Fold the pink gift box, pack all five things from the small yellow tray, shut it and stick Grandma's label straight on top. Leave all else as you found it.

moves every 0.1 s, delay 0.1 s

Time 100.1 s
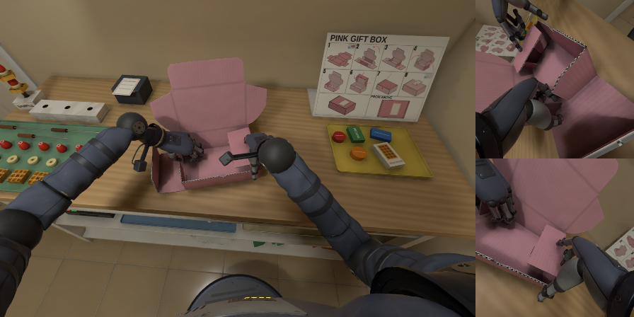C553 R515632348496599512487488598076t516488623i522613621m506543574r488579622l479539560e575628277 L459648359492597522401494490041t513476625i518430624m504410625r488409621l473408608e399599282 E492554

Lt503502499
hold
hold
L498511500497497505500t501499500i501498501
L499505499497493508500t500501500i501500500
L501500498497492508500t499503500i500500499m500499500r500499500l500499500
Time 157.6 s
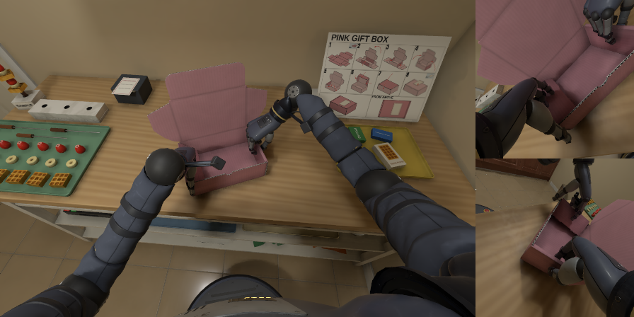C554 R521639360499600498404498470000t515538623i516556624m506546560r490543556l478542551e583605306 L470635335500600500505500400065t515512623i516407625m506456575r490460566l478461560e426627260 E492554

L494501500500516499500i499505500
L495502500500517500500i499504500
L496503501499517500500i499505500
L496502504499518500500i500505500
L495502507500518500500i500505500
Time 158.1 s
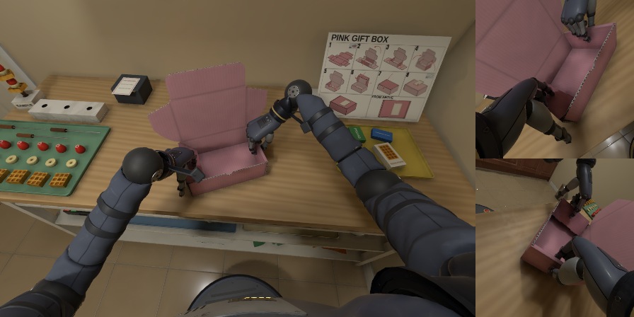C554 R521639360499600499404498470000t515538623i516556624m506546560r490543556l478542551e583605306 L468635334500600500474500403063t515512623i515412625m506456575r490460566l478461560e416624257 E492554

L495503508500518500500i500505500
L496503508499518499500i500505500
L497503509499518499500t500496501i500501500
L497503509500518500500t500488503i500507500m500500499r500500499l501499499
L498504509500518500500i500506500m500500497r500500498l501499498
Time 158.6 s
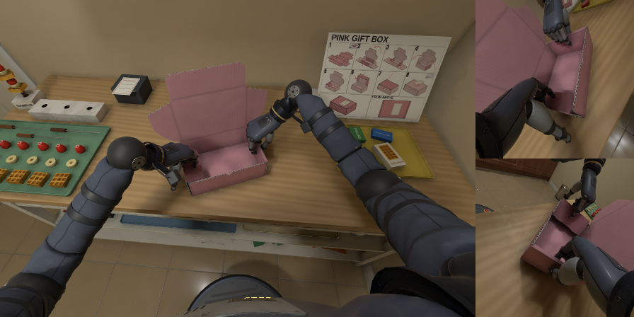C554 R521639360499600498404498471000t515538623i516556624m506546560r490543556l478542551e583605306 L466635337501600500443500418058t515510624i515418625m506456575r490460566l478461560e408619260 E492554

L499504508499517500500t500490502i500507500r500500497
L499504508499517500500t500494500i500506499m500500497l500500498
L500504509499517500500t500495500r500500498
L500503509499516500500i501504500l500500499
L501502508500515500500t500497499i500504500
